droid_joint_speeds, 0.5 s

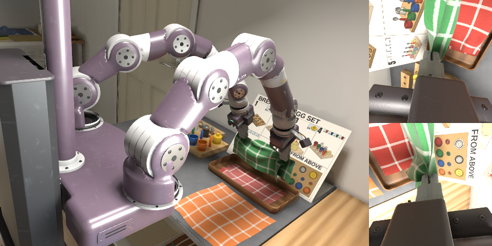R joints -1 40 20 75 -1 20 -88, 632 -184 975, 43 0 -90, 90 1 43, 2. L joints -22 48 14 67 -19 28 -53, 631 1 976, 43 0 -90, -90 0 -43, 2. Torso joints 752. Base. Camera -264 -609 1474, 62 66 -42, 76 -64 11

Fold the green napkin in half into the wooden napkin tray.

[0.00, 0.40, -0.10, -0.42, -0.05, -0.13, 0.06, 0.96, 0.05, 0.43, -0.11, -0.47, -0.22, -0.07, 0.12, 1.00, 0.000, 0.000, 0.000, 0.000]
